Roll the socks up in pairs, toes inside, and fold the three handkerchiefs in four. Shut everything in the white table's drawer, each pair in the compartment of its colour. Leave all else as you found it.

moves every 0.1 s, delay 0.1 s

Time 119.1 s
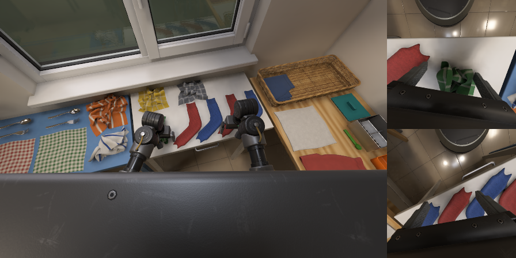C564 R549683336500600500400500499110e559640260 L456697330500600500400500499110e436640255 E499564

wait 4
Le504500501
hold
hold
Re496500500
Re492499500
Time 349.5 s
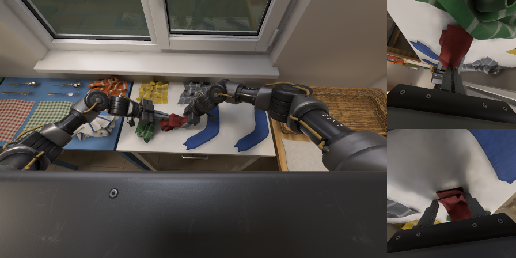C564 R485682352447585503493500400065e570597321 L467664347581558512485500599004e381612286 E500564

hold
R500500499500500500494
hold
R500500500500500500494
R499501500
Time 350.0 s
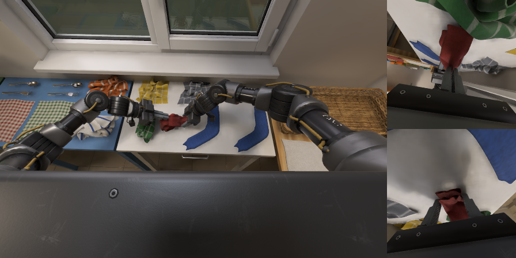C564 R485683352447585503493500400053e570598321 L467664347581558512485500599004e381612286 E500564

R499501500
hold
R500501500500500500494
hold
R500501500500500500494
hold
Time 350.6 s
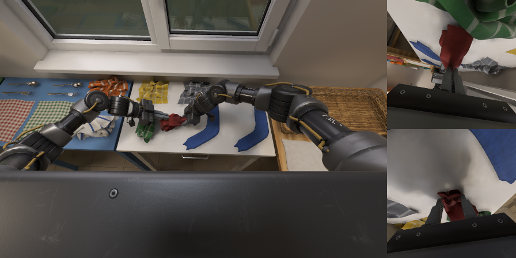C564 R485683352447585503493500400041e570598321 L467664347581558512485500599004e381612287 E500564

R499501499500500500496
hold
hold
R500501499
R500501499500500500494
hold
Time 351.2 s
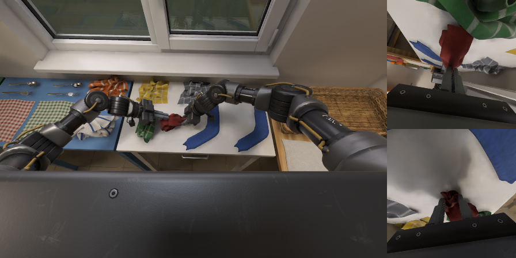C564 R484683352447585504493500400031e570598321 L467664347581558512485500599004e381612287 E500564

R500500500500500500494
hold
R499501500500500500497
hold
hold
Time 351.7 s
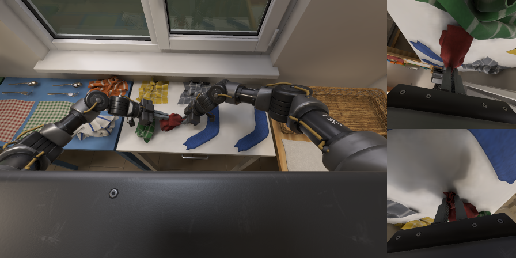C564 R485683352447585503493500400016e570598321 L467664347581558512485500599004e381612286 E500564

R500500500
hold
R500501500
R499501500500500500494
hold
R500500500
R500501500500500500497
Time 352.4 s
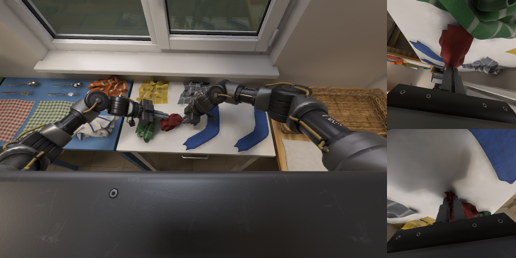C564 R484683352447585504493500400011e570598321 L467663347581558512485500599004e381612287 E500564

hold
R500501500500500500497
hold
hold
R500491499 L495496500501501500528
R500480498500501500500 L489490499503502500531
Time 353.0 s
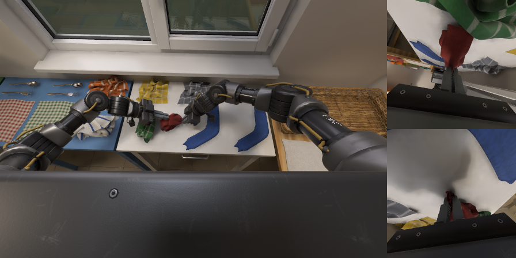C564 R485683352447585503493500400008e570598321 L467663347581558512485500599004e381612287 E500564

R499471498500502500500 L481482496504502500500
R499467498500503500500 L476478492506503500500
R499468498500504500500 L479482493509505501500
R500473497500504500500 L485487495513507502500
R500477499500504501500 L491492496515509503500
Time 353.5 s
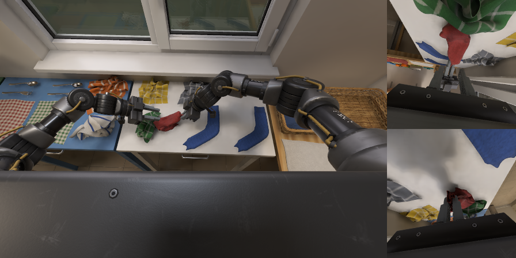C564 R484668351447585506489500401008e576593323 L458655345581557513491490599035e372607283 E500564

R501480499500505501500 L493493497515509503500
R501481499500505501500 L494494497515510502500
R501483499500504501500 L493495496515510502500
R500484499500504501500e506492503 L494495497516509503500
R501485499500505501500 L495496497516509503500
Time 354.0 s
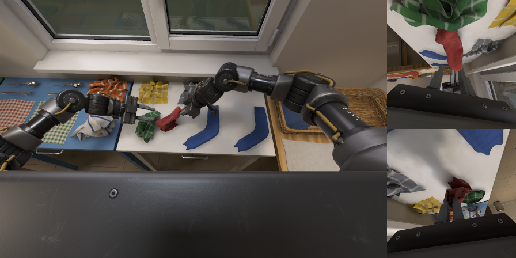C564 R485658350447584511481500402008e580590324 L453651343581557515508463593035e366603279 E500564

R502486500500505501500 L496496498515509502500
R502487500500505501500 L496496498515509502500
R502487499500505501500 L497497498515509503500
R502487499500505501500 L497497498516509503500
R502486499500505501500 L497497498516509503500
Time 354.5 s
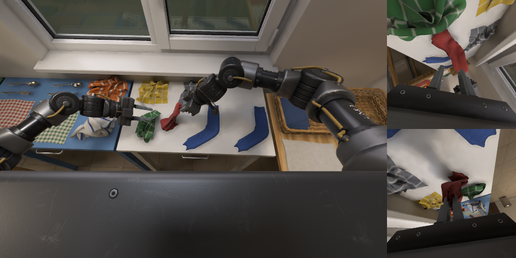C564 R485650350447583516472500404008e583587325 L451649342581556518525439576035e363600277 E500564

R502486500500505501500 L498497498515509502500
R502486500500505501500 L499497498515509502500
R503486500500504501500 L500497498515509503500
R503485499500505501500 L500497498516509504500
R502484499501506501500 L500497498516509504500
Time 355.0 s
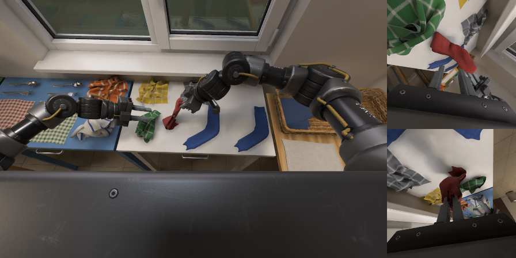C564 R486643350447582520464500407007e585584326 L450648341581555520538424553035e361598275 E500564

R503483499501506502500 L500498497515509504500
R504483500501506502500 L500498497515509504500
R504483500501507502500 L500498497515508504500
R505483500501507502500 L501497498515508504500
R505483500501506502500 L500497498516509504500
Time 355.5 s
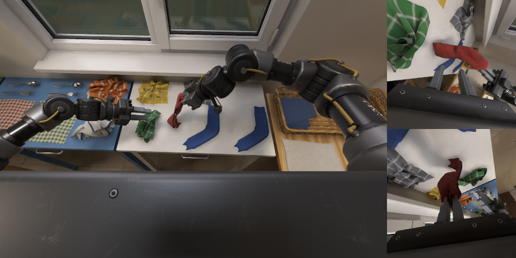C564 R488634349447580528454500411007e587581326 L450647340581555523551416519035e359597273 E500564

R505483500502506501500 L500498498516509504500
R505483500502507501500e501488504 L501498498515508504500
R506484500501507502500e503488503 L501498497515508504500
R507484500501506502500e504487503 L501498497516508504500
R507484499501506502500 L501498498515508504500
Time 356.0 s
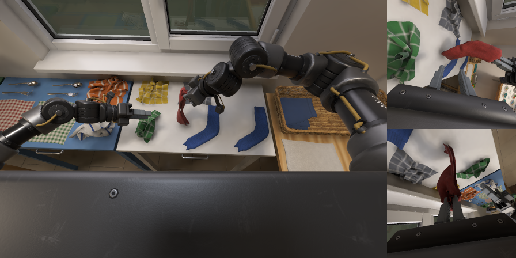C564 R491625349448577536443501418007e589576328 L450646338580554526558420486035e358596272 E500564

R507484499501506502500 L501498498515509505500
R506484500501507502500 L501498498516509505500
R506484501501507501500 L501498498516508504500
R506484500501506501500 L501498498515508504500
R506485500501506502500e500479504 L501498498515509504500
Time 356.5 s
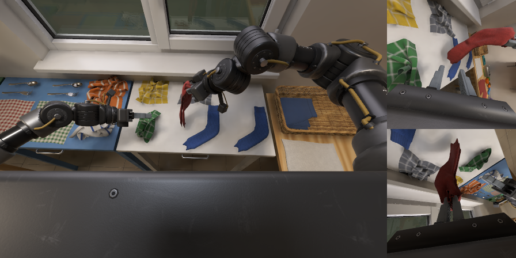C564 R495616349450575544434500425007e590569329 L451644337580552528559434455035e356595270 E500564

R506486500502506502500e500473505 L501498498515509505500
R506486500502505501500e500472506 L502499498515508505500
R506487500501504501500e500477503 L502499498515507506500
R506487500501504501500e499478502 L501499498515508506500
R506487500502504501500e498478502 L502499498515508506500
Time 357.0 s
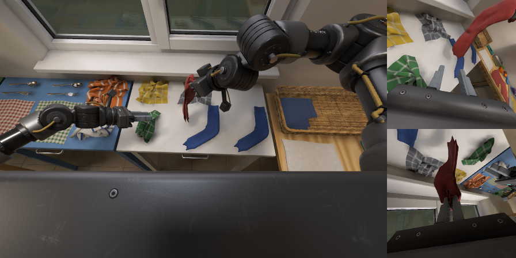C564 R498608349452572550428500431007e590557332 L452644336580552531556456430035e355594269 E500564

R506487499502504501500e498477503 L503499498515508506500
R506487500501504501500e498478501 L502499498515508506500
R506487500501504501500e498477500 L503499498515508506500
R506488500502504501500e498477499 L503499498515507506500
R506488500502504502500e499476499 L504499499515508506500e500500499
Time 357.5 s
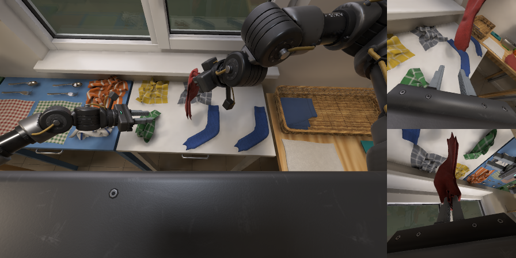C564 R501601349454570555423500436007e590545332 L453643335579552533547484413035e355594269 E500564

R507489499502504502500e498477499 L504500499515508506500e499503500
R507489499501504501500e498478498 L504500498515508506500
R506486501502504501500e496474498 L503497499515508506500
R506490500501504501500e495477498 L504499498515508506500
R506490500501504501500e496477497 L504499498515507506500
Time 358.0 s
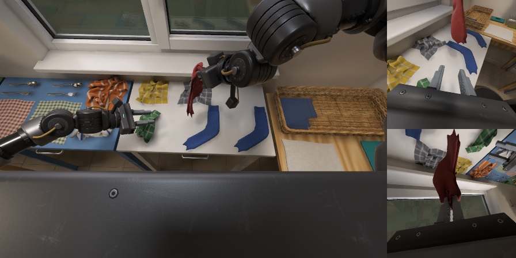C564 R504595349456566561419500442007e589533331 L455643335578551536534514407035e355594268 E500564

R505492500501503501500e496480497 L503500498512506505500
R503494500501502500500e496485498 L502500499508504503500
Re497490499 L501500500504502502500
R501499500500501500500
hold
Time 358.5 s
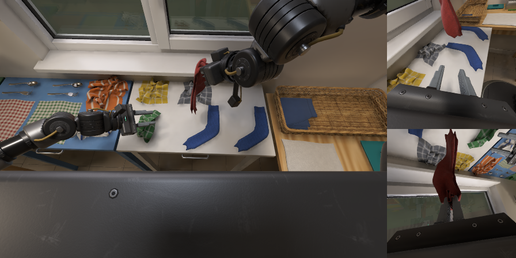C564 R506591349458565564416500445007e587525330 L456643334578550538523534409035e355595268 E500564

hold
hold
hold
hold
hold
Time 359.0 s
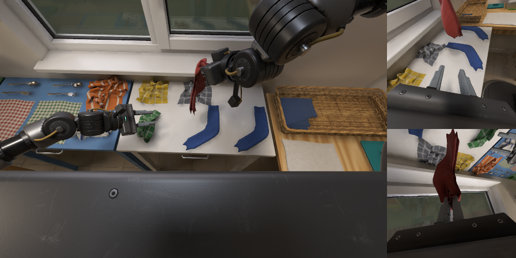C564 R507591349458565564416500445007e587524330 L456643334578550538523534409035e355595268 E500564

R500500500
hold
hold
hold
hold
L505498498498497498503
